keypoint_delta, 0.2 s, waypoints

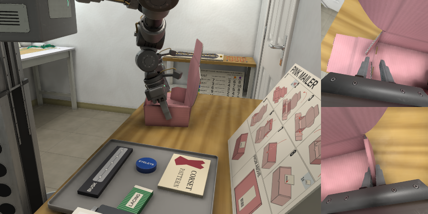R 36 339 828, 37 93 -2, -4 0 -100, 9. L 37 312 1076, 42 91 -2, -4 0 -100, 30. Base. Camera 383, 1 35 94, 100 -3 0

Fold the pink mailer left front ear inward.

R500500500501501495501501504 L511532500500500500500500500 B500500500
